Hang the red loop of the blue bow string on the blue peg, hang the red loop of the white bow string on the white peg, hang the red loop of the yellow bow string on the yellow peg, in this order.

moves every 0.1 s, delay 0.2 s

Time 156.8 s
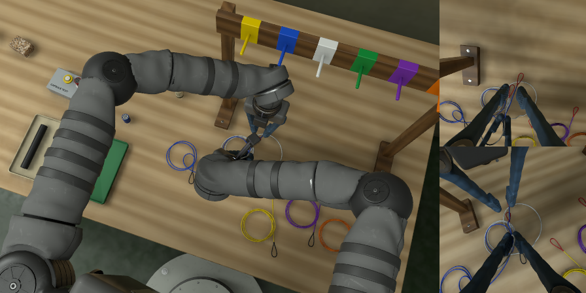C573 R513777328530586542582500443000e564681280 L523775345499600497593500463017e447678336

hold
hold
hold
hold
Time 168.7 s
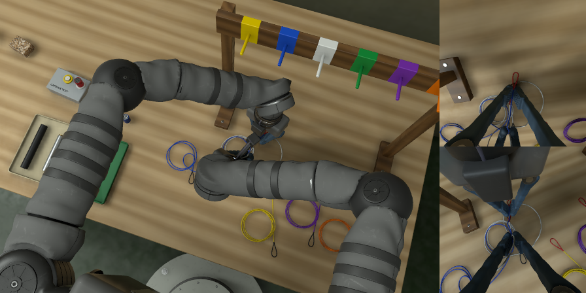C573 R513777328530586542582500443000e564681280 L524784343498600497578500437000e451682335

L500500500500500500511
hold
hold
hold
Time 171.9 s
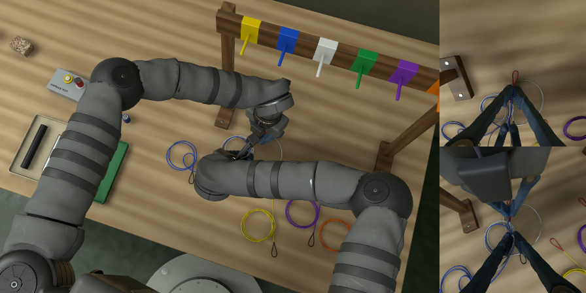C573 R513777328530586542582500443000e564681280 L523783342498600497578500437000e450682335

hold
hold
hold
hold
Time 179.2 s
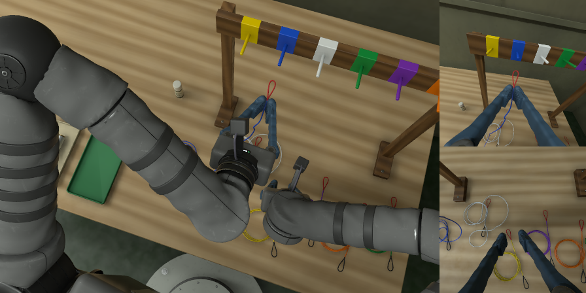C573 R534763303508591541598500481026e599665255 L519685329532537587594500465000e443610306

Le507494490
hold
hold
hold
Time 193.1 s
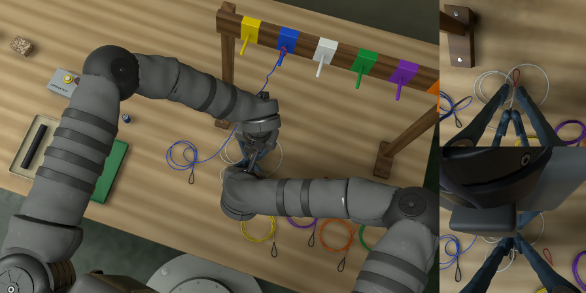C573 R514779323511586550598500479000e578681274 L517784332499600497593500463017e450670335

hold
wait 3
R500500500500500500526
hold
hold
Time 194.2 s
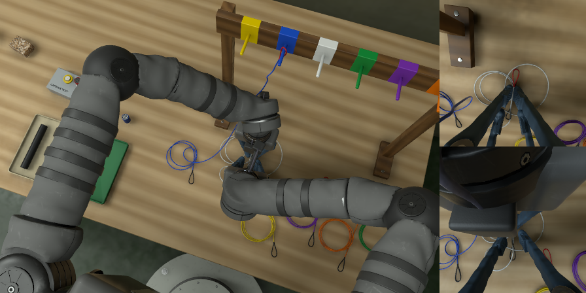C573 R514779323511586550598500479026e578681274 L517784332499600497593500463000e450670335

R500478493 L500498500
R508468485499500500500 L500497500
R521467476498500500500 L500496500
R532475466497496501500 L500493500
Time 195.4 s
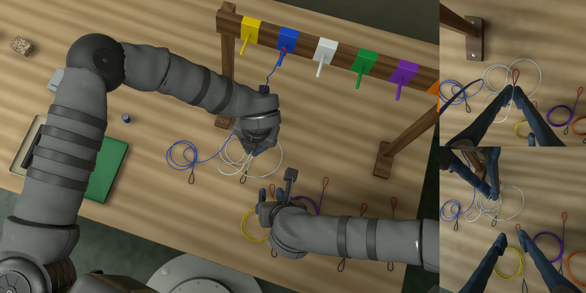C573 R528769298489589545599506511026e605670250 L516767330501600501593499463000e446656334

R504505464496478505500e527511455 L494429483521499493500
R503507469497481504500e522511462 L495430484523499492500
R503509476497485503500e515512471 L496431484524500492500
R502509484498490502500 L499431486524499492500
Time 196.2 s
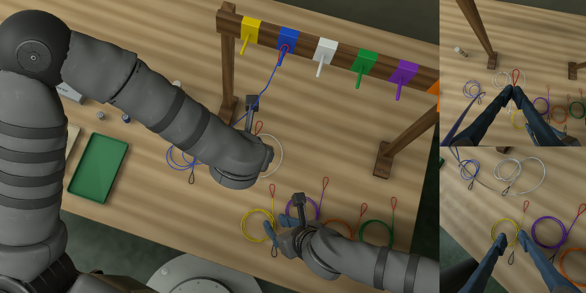C573 R529773283471590533590514541026e616675231 L515723321517587545593500464000e440618316

L534431501524498492500
L536434504524498491500e524468450
L535440507524499491500e525473451
L532447509524499491500
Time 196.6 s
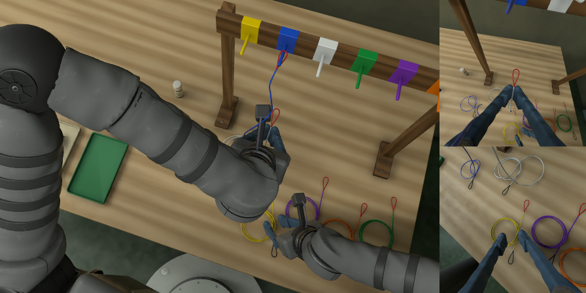C573 R529773283470590533590514541026e616676231 L524702321524572565594500466000e446607302

L527455512524500492500
L523463512522500493500
L518470511518500494500
L512479507513500496500
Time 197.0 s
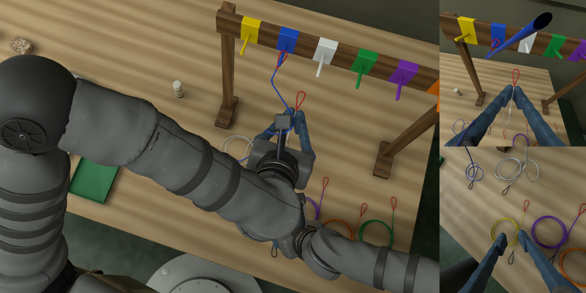C573 R529773283471590533590514541026e616676231 L534688324529552581594500467000e453601289

L507488504
hold
L501498501
hold
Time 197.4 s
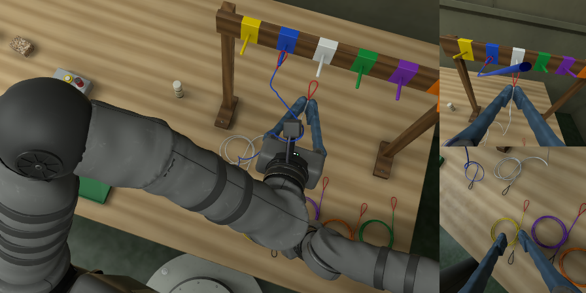C573 R529773283470590533590514541026e616676231 L537682326530541586594500467000e456600284

hold
hold
hold
hold
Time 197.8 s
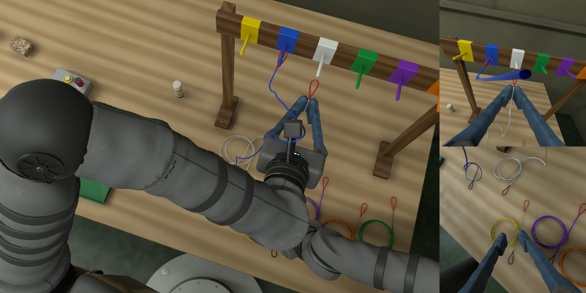C573 R529773283470590533590514541026e616676231 L537682326530541586594500467000e456600284

hold
hold
hold
hold
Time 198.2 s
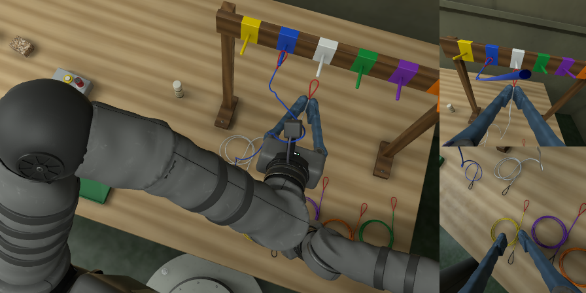C573 R529773283470590533590514541026e616676231 L537682326530541586594500467000e456600284

hold
hold
hold
hold
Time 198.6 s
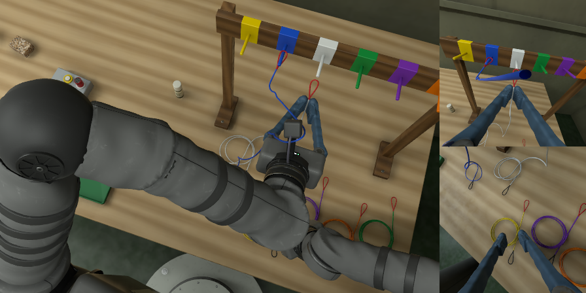C573 R529773283470590533590514541026e616676231 L537682326530541586594500467000e456600284

hold
hold
hold
hold
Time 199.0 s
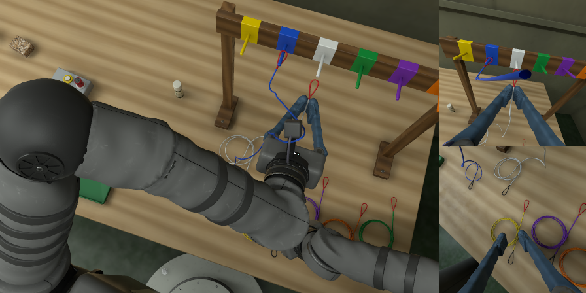C573 R529773283470590533590514541026e616676231 L537682326530541586594500467000e456600284

hold
hold
hold
hold
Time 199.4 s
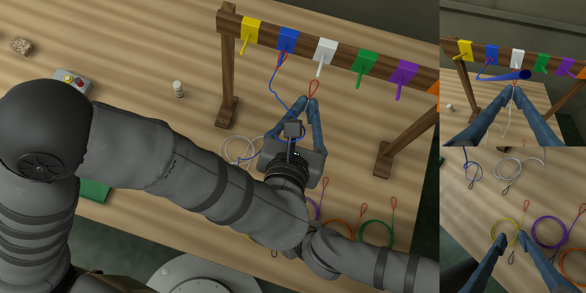C573 R529773283470590533590514541026e616676231 L537682326530541586594500467000e456600284

hold
hold
hold
hold
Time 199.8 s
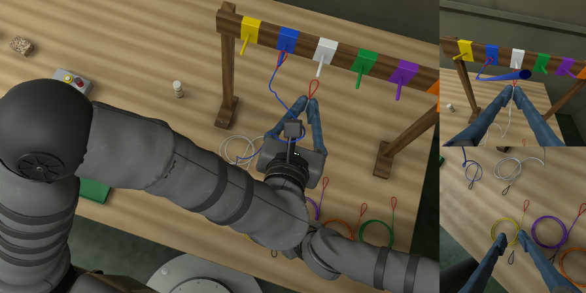C573 R529773283470590533590514541026e616676231 L537682326530541586594500467000e456600284

hold
R499505502e500507500 L502500506
R498511504e499515501 L505500512
R497518506500499500500e499523502 L507501518
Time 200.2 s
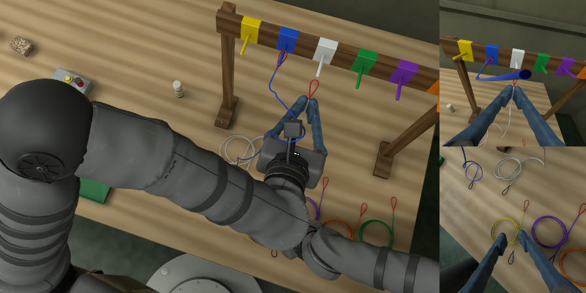C573 R529773283470590533590514541026e616676231 L537682326530541586594500467000e456600284

R497522507e497524504 L508501521
R498522507 L508502522
R498522506 L508502523
R499519505 L508504522
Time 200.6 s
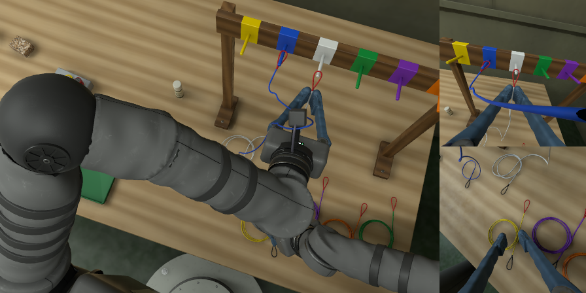C573 R528779285470590533590514542026e615682232 L539682332530541586594500467000e457602287

R499516503 L507505521
L505505515
L503503509
hold
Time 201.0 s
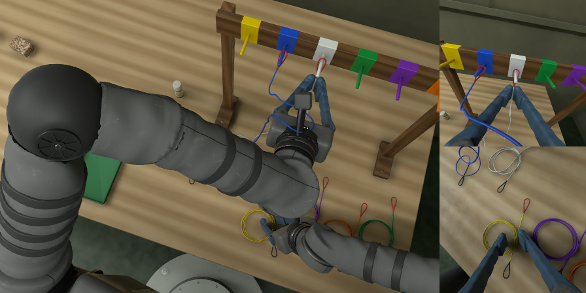C573 R528784286470590533590514542026e614686233 L542684338530541586594500467000e458604291

hold
hold
hold
hold
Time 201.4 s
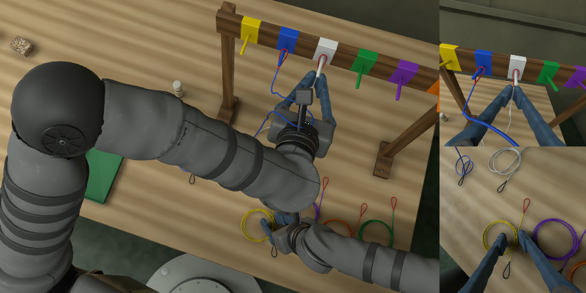C573 R528784286471590533590514542026e614686234 L542684339530541586594500467000e458604291

hold
hold
hold
hold
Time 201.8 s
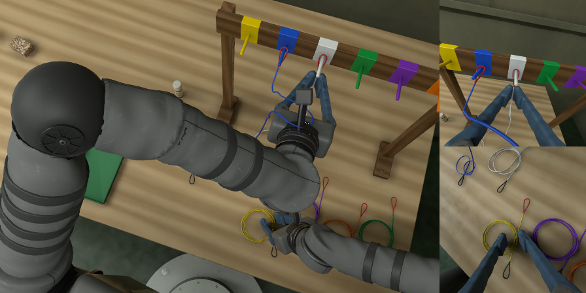C573 R528784286471590533590514542026e614686234 L542684339530541586594500467000e458604291

hold
hold
hold
hold
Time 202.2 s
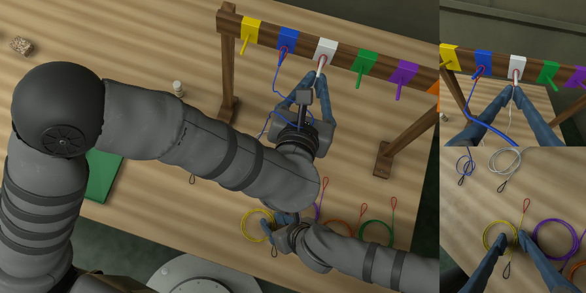C573 R528784286471590533590514542026e614686234 L542684339530541586594500467000e458604291

hold
hold
hold
hold
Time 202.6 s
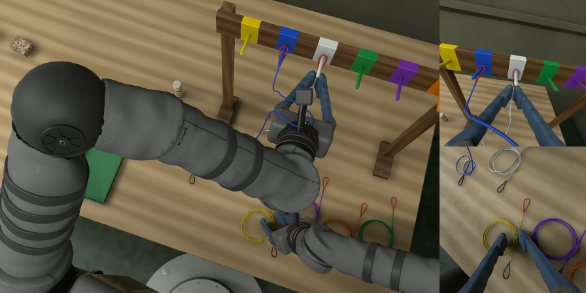C573 R528784286471590533590514542026e614686234 L542684339530541586594500467000e458604291

hold
hold
hold
hold
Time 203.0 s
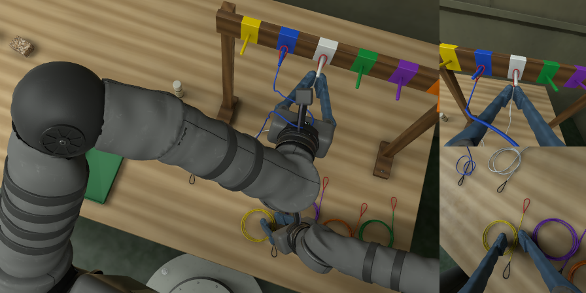C573 R528784286471590533590514542026e614686234 L542684339530541586594500467000e458604291

hold
hold
hold
hold
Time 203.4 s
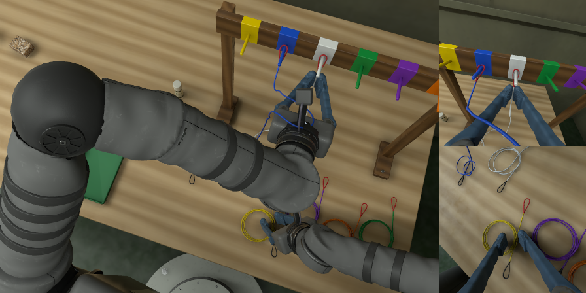C573 R528784286471590533590514542026e614686234 L542684339530541586594500467000e458604291

hold
hold
hold
hold
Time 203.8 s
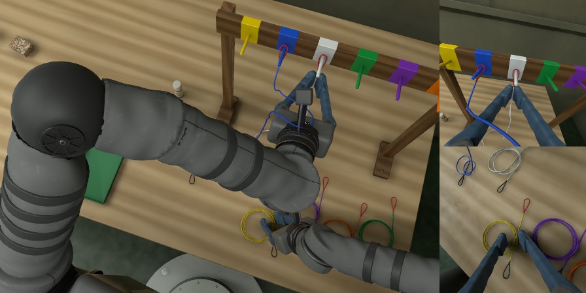C573 R528784286471590533590514542026e614686234 L542684339530541586594500467000e458604291

hold
hold
hold
hold
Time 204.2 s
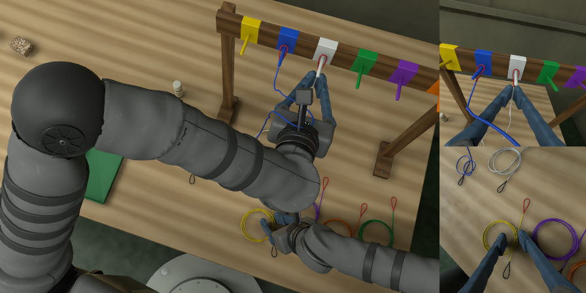C573 R528784286471590533590514542026e614686234 L542684339530541586594500467000e458604291

hold
hold
hold
hold
L500500500500500500511
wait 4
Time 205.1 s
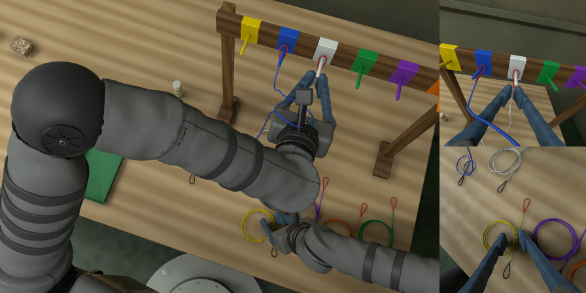C573 R528784286471590533590514542026e614686234 L542684339530541586594500467017e458604291

hold
L499500497500499500500
L494500490
L488501483498498500500
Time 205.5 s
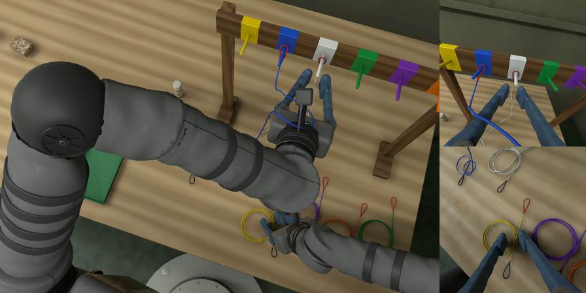C573 R528784286471590533590514542026e614686234 L542684339530541586594500467017e458604291

L477505481496497501500e490491493
L469511485494496502500e484492498
L462517492492496503500e479495506
L458523499490495503500e474499514
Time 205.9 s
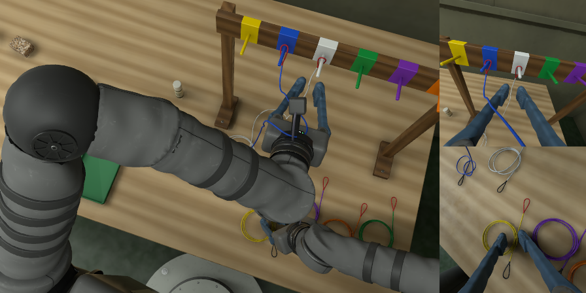C573 R528784286471590533590514542026e614686234 L536685334528544586595500469017e456602289

L457527504488495503500
L457532505487495503500
L460537503485496504500
L462542501483496505500
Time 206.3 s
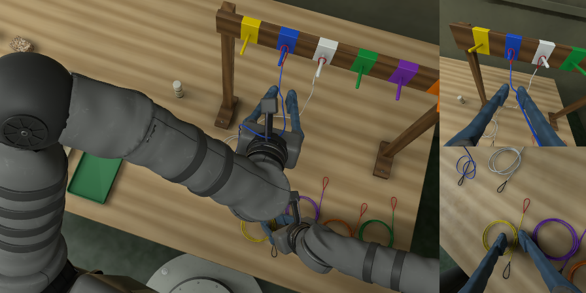C573 R528784286471590533590514542026e614686234 L524693334523554581596499474017e448602295

L466547499481497505500
L470550497480497505500e478522534
L474554495479498505500e481526534
L478556493478498504500e484529534
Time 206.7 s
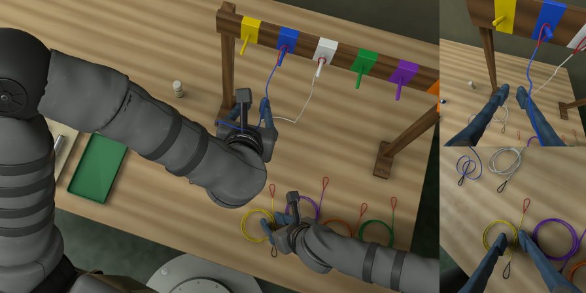C573 R528784286471590533590514542026e614686234 L513706334517569571597500477017e440608305

L481558491477499504500
L484559490477499504500
L487561487477499505500
L491562485477499505500
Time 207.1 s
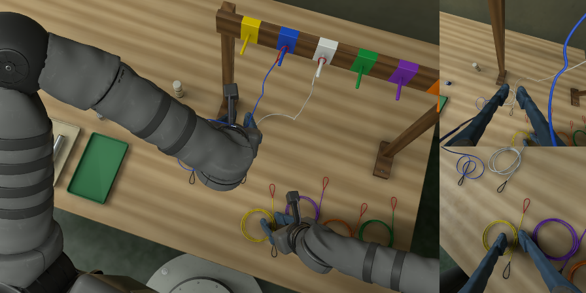C573 R528784286471590533590513542026e614686234 L506723332512584553598500479017e435617316

L494564484476500505500e500546531
L497564483477500504500
L500565482477500504500
L503563480479500504500
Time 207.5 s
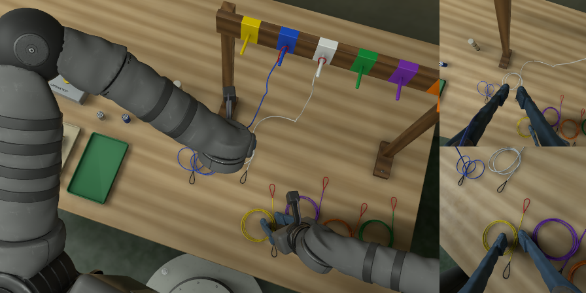C573 R528784286471590533590513542026e614686234 L504743327506595531598500479017e436631326

L506561480480500503500
L508556481482500503500
L508548483485500502500
L507536487489500502500
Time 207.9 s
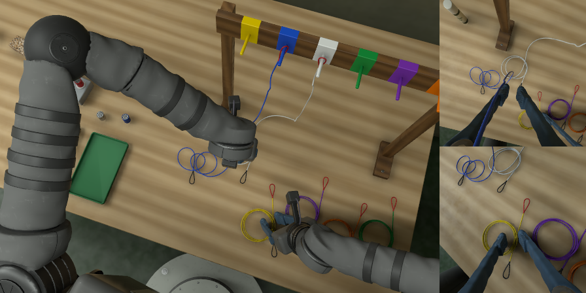C573 R528784286471590533590513542026e614686234 L505762321502599510598500479017e439647333

L504522492493500501500
L502511496
hold
hold
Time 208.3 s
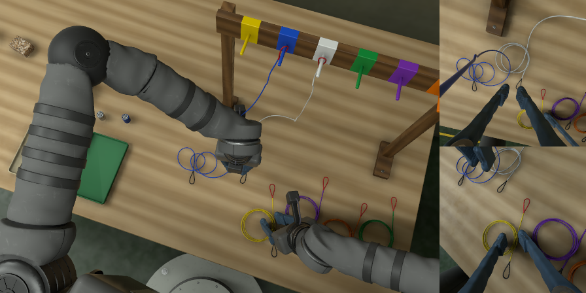C573 R528784286471590533590513542026e614686234 L507771318500600500598500479017e442656335

hold
hold
hold
hold
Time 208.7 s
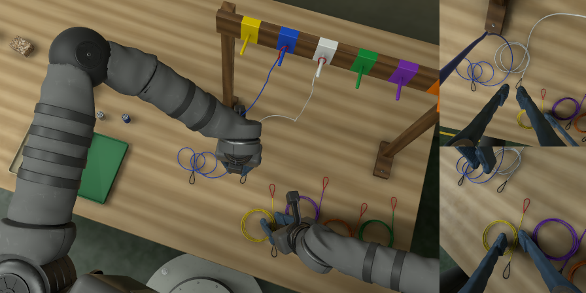C573 R528784286471590533590514542026e614686234 L507771318500600500598500479017e442656335

hold
hold
hold
hold
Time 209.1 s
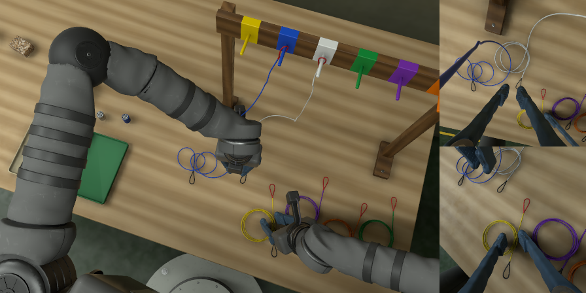C573 R528784286471590533590514542026e614686234 L507771318500600500598500479017e442656335

hold
hold
hold
hold
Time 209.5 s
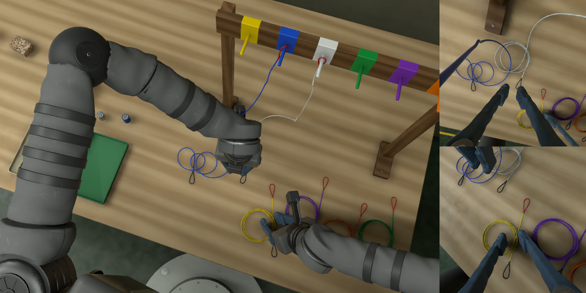C573 R528784286471590533590514542026e614686234 L507771318500600500598500479017e442656335

R500505500500500501474 L508502497499502500500
L516503493499505500500
R500502500501500501500 L525505489498507500500e526505495
R497497499503499502500 L531505486498508500500e532507493
